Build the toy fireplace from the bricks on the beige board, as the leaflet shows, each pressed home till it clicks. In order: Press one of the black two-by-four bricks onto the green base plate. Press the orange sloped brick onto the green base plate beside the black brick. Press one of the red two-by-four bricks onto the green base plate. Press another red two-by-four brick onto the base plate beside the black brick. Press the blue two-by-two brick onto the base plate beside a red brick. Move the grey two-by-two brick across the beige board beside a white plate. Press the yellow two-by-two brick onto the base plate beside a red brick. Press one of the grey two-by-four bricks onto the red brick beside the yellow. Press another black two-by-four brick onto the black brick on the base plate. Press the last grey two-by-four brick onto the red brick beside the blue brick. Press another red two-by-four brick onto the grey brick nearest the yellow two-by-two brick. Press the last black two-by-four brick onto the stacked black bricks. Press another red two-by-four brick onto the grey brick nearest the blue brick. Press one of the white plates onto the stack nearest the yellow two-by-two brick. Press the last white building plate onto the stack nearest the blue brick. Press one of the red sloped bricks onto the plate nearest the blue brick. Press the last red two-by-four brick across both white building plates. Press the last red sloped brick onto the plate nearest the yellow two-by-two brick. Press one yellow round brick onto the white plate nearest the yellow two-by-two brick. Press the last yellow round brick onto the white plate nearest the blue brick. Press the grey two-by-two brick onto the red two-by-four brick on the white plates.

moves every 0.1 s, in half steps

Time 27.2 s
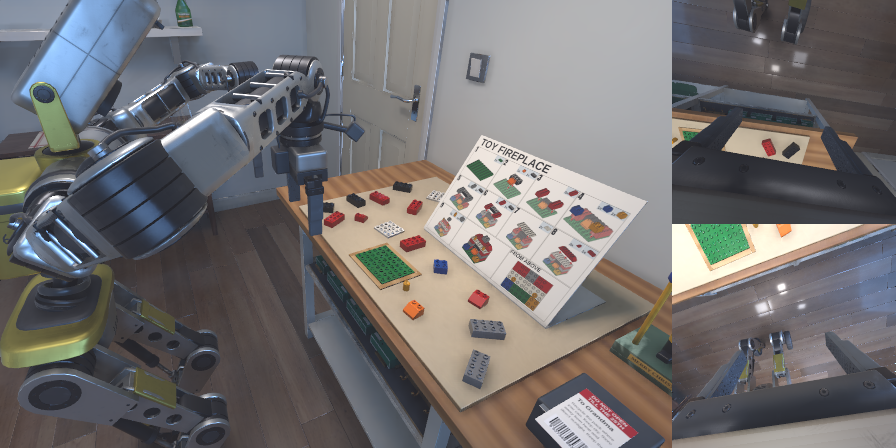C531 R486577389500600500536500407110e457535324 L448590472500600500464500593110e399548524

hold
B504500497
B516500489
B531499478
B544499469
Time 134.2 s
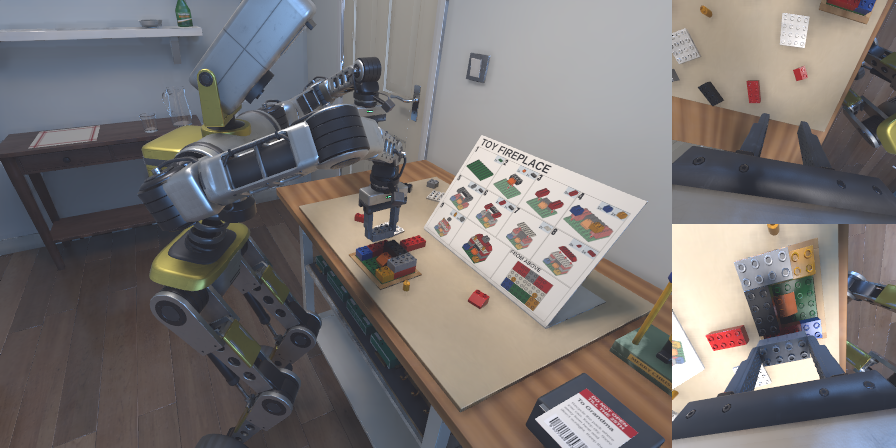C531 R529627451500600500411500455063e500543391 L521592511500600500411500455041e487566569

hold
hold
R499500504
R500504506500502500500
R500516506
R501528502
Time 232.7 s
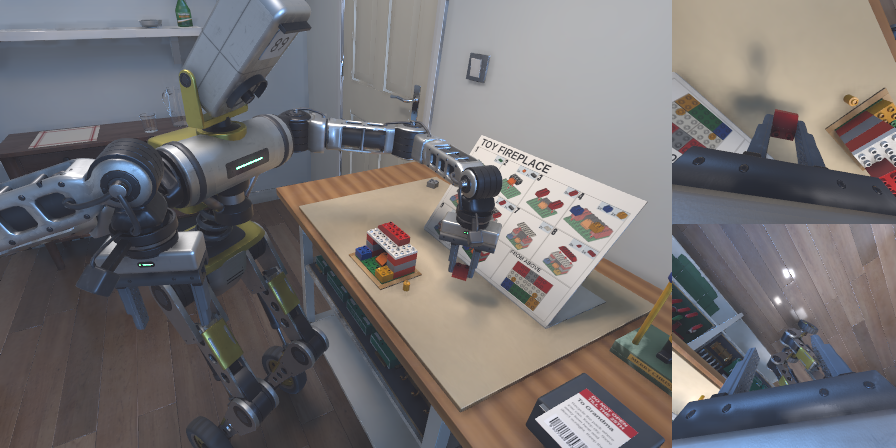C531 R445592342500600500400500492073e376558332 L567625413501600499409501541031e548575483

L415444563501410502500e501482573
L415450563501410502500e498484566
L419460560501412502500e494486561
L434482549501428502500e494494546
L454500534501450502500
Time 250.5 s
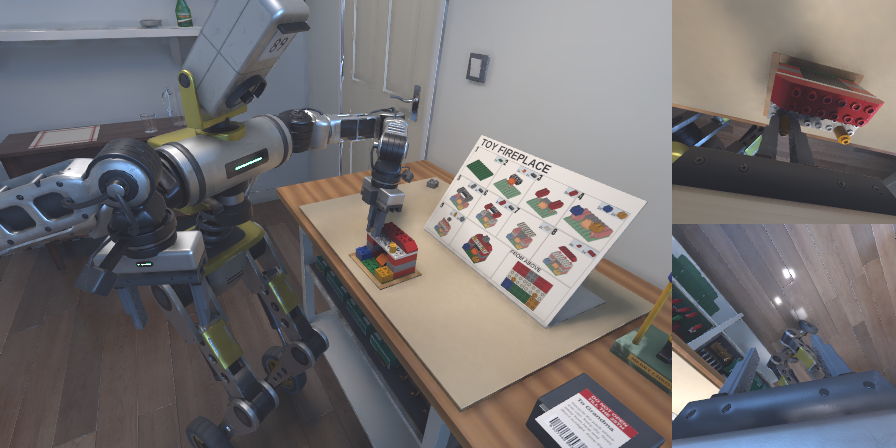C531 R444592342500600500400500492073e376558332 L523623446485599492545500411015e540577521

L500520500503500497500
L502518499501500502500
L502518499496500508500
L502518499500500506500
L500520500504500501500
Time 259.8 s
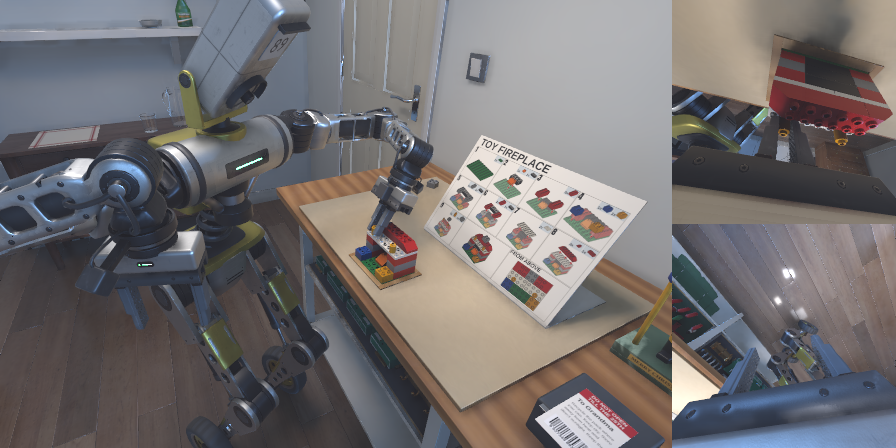C531 R445592342500600500400500492073e376558332 L523622445456587478546500411015e536579529

L496504499
L493502498502500499500
L492502496500502500500
hold
hold
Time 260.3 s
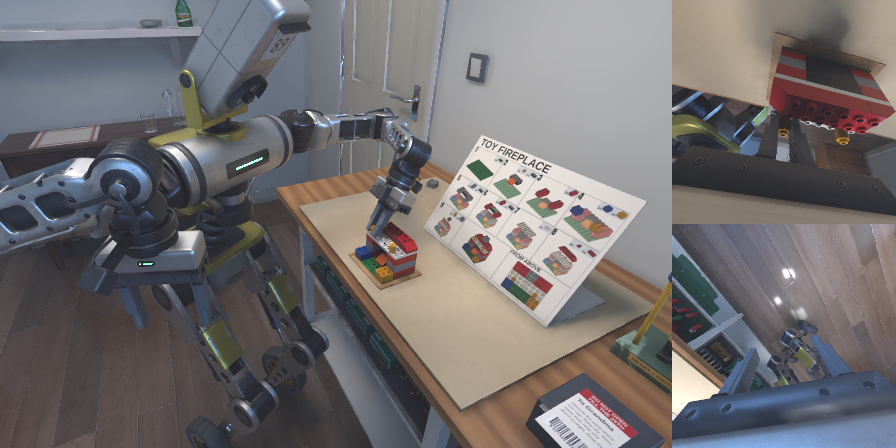C531 R445592343500600500400500492073e377558332 L523622445457588478546501411015e536579528

L497504499
hold
L497506499503498501500
hold
L496508499
L496510499
hold
L494512500
L494512500502500499500
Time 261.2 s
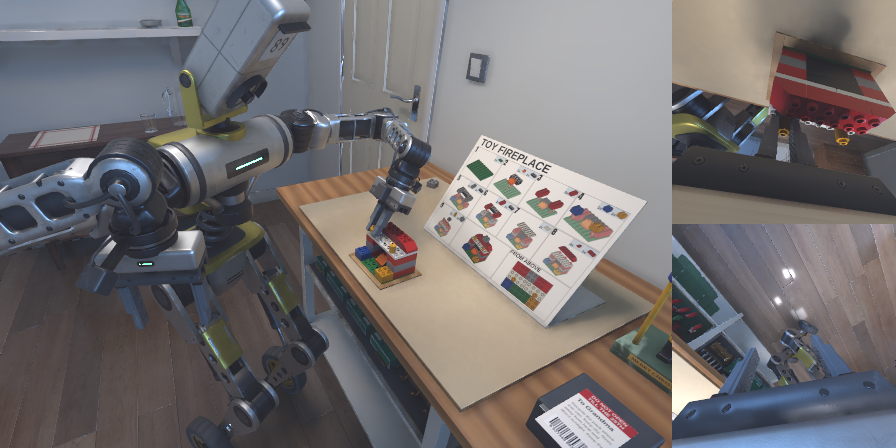C531 R445592343500600500400500492073e376558332 L523622445457588478547501412015e536579528

hold
L493514498
L494512500503500501500
L496508499
L496506501
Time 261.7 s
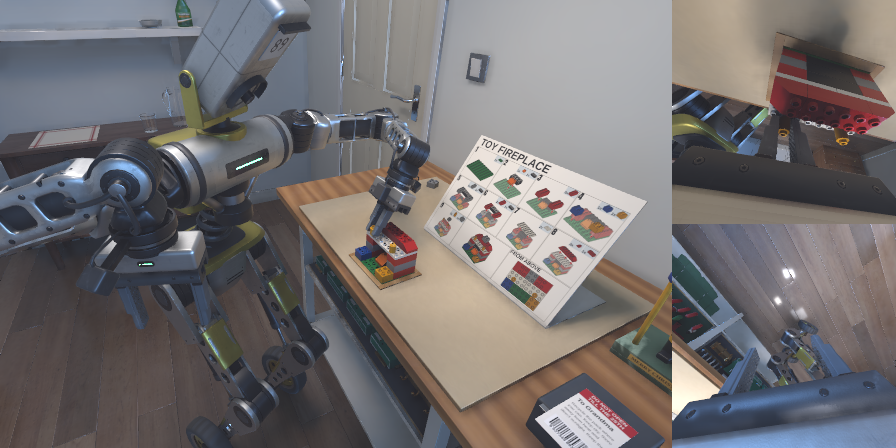C531 R445592342500600500400500492073e376558332 L522622445459588479548501412015e536579528

L496506501501500502500
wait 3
L498506501
L496504499
hold
L494506502
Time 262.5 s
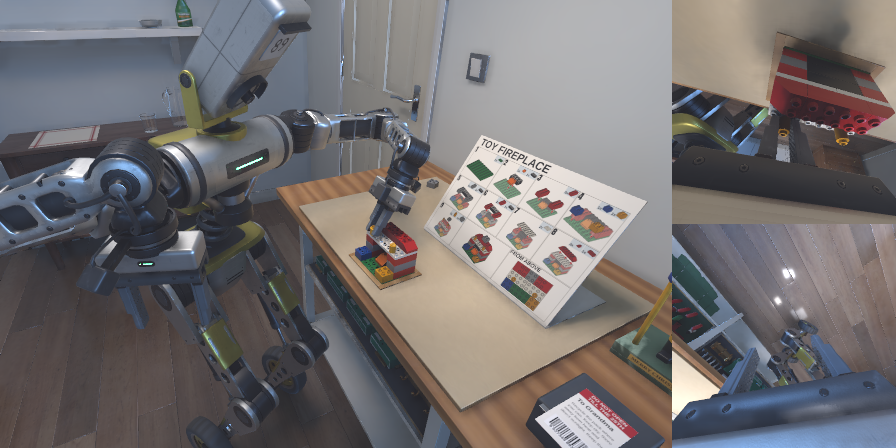C531 R445592342500600500400500492073e377558332 L522622445458588479548501412015e536579528

L497506503
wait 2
L500508500
hold
L502508499
hold
L501506497
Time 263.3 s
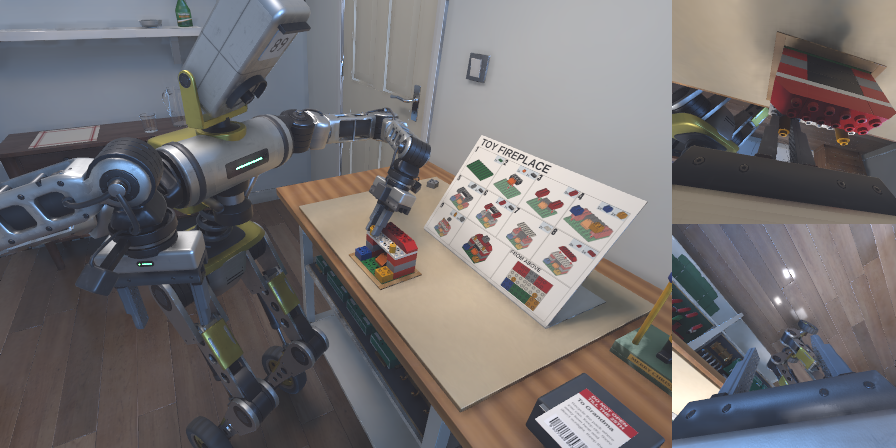C531 R444592343500600500400500492073e376558332 L522622445458588479548502412015e536579528

L503506495
L501506496
hold
L499504496
L498504494
L499504496
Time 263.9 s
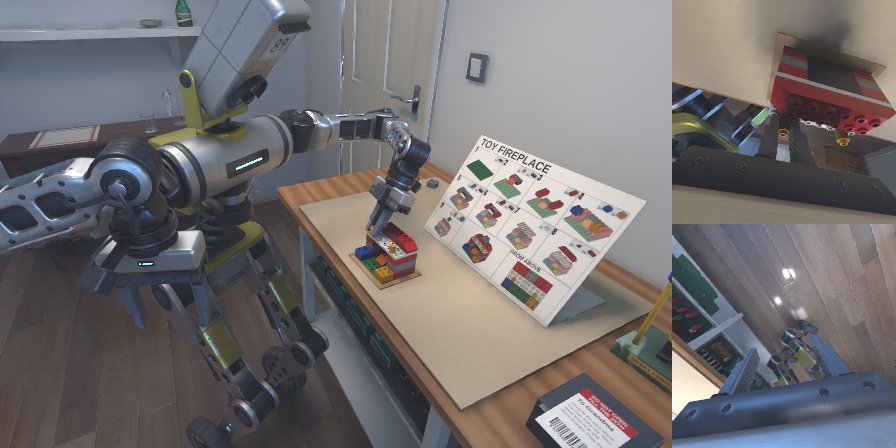C531 R445592343500600500400500492073e377558332 L522622445458588479548502412015e536579528

L497504497
L496504499
hold
L496504501
L497506503
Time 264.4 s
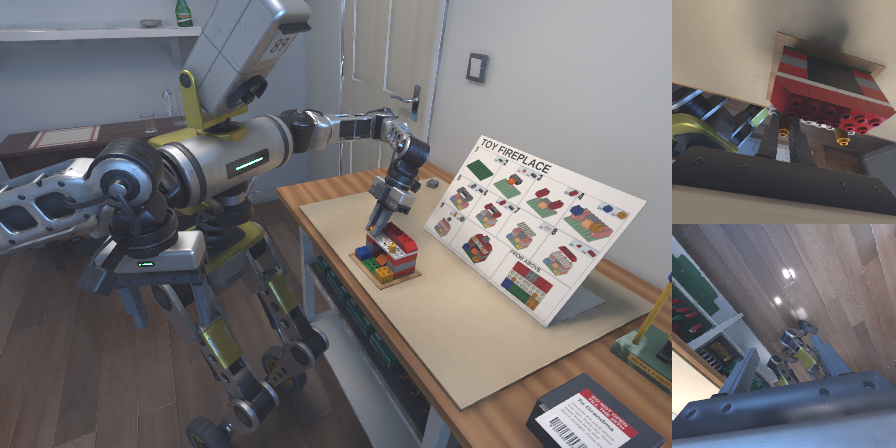C531 R445592342500600500400500492073e376558332 L522622445458588478548501412015e536579528

hold
L499508504
hold
L502510506
hold
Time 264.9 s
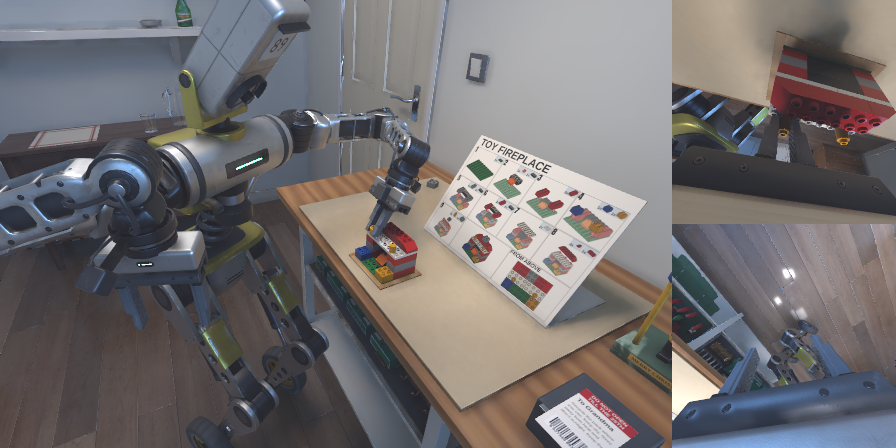C531 R444592342500600500400500492073e376558332 L522622445458588478548501412015e536579529

L504510505
L508512504
hold
L507510502
L503510501
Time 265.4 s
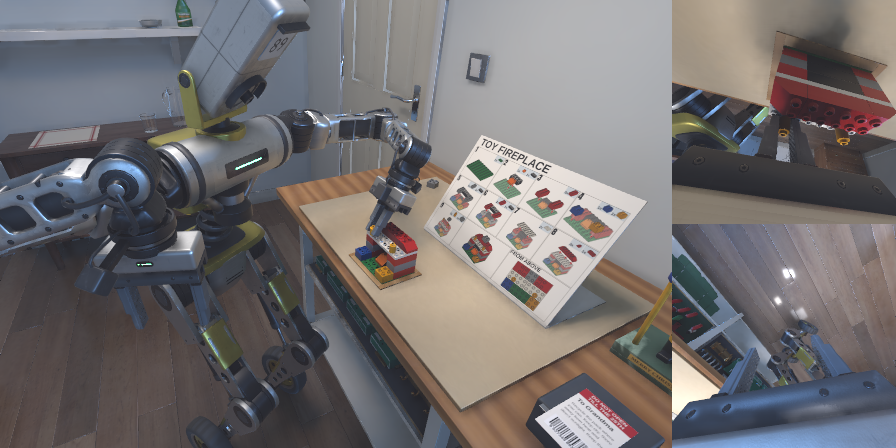C531 R444592342500600500400500492073e376558332 L522622445457588478547501412015e536579528

L500506500501500497500
L498504501
L496504499
L494502500500502500500
L493502498
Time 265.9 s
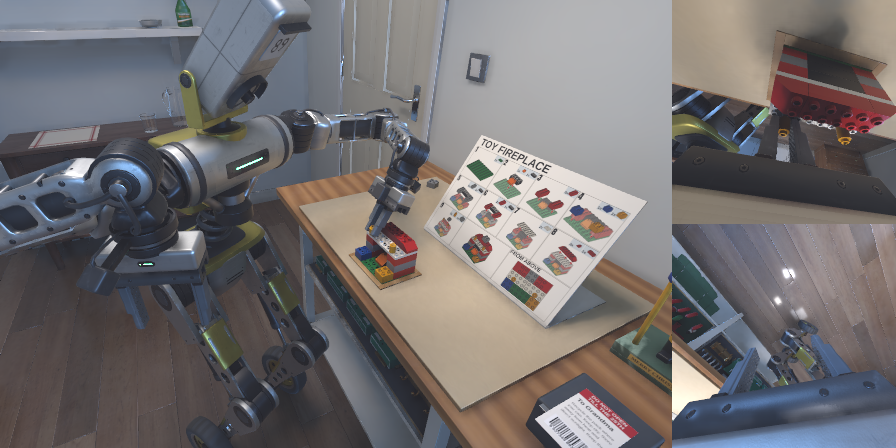C531 R445592342500600500400500492073e377558332 L522622445458588479546501411015e536579528

L496504499
L500506500
L498506501503498501500
L498508501
hold
L496508499
L496510499
hold
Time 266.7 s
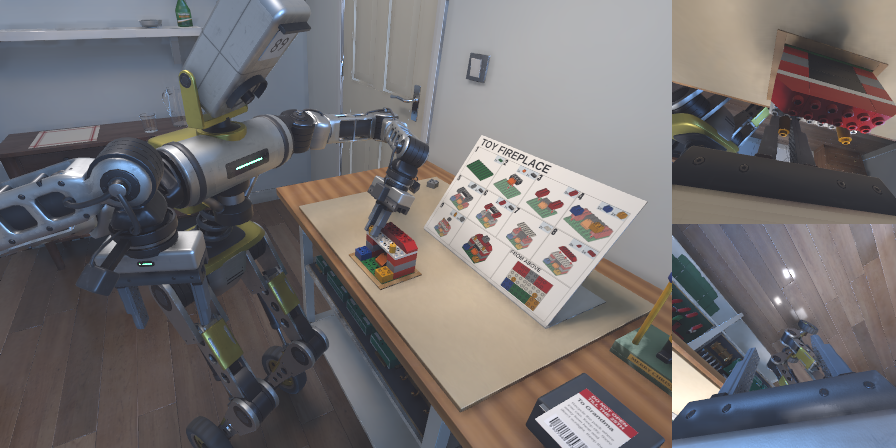C531 R445592342500600500400500492073e377558332 L522622445458588479547501412015e536579528

L496512499
L493512498
L494510500501498502500
L496508499
L497506497
L497504497
L495504497
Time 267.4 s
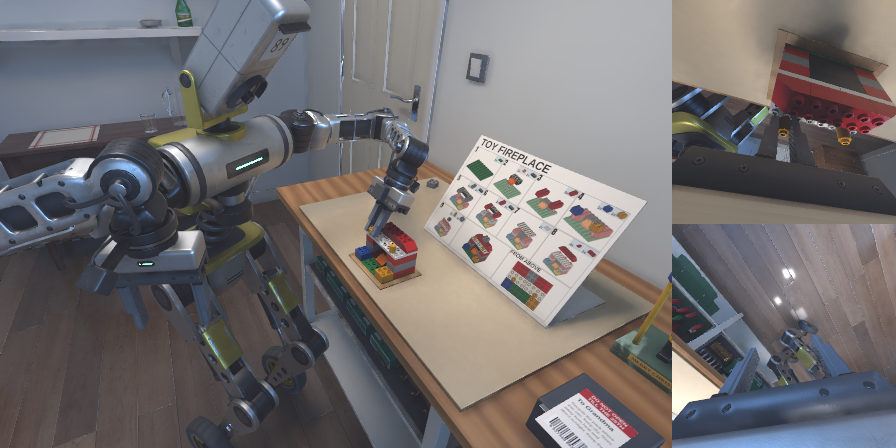C531 R445592343500600500400500492073e376558332 L522622445458588478549502413015e536579528

L494502496
L494502494
L494502494
L499502498
L501504502502500499500
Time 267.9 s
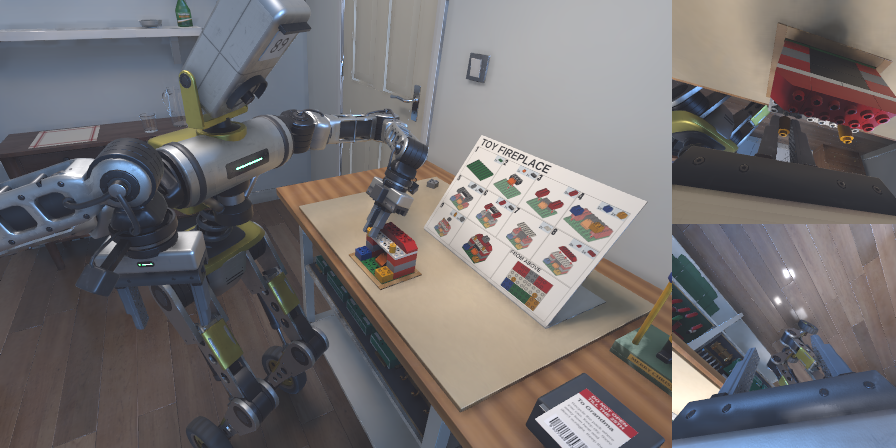C531 R445592342500600500400500492073e376558332 L521622444458588479548502412015e537580527

L501506502
L498508501
L496510499
L495512497
L493514498
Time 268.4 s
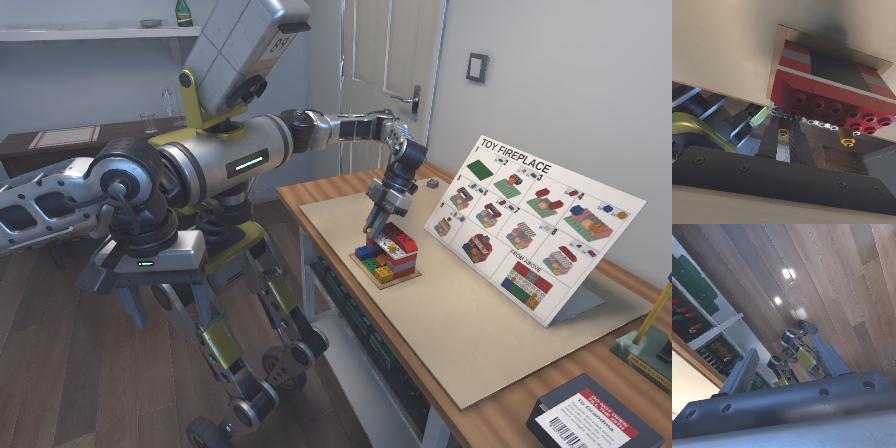C531 R445592343500600500400500492073e377558332 L520623444459589479548502413015e537580527

L493514498
L494514500
L494514500502500499500
hold
L496512499
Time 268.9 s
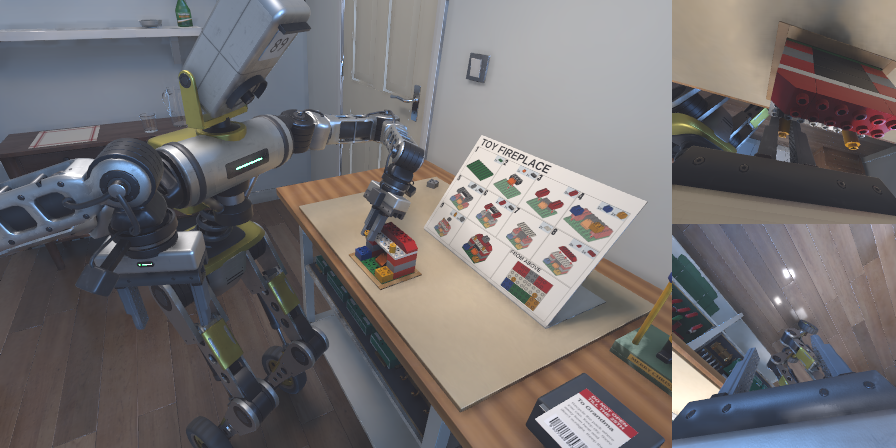C531 R445592342500600500400500492073e376558332 L519625444459589480548502413015e537581527

L497504497
L497504497
L495508497
L495512497502500499500
L495512497
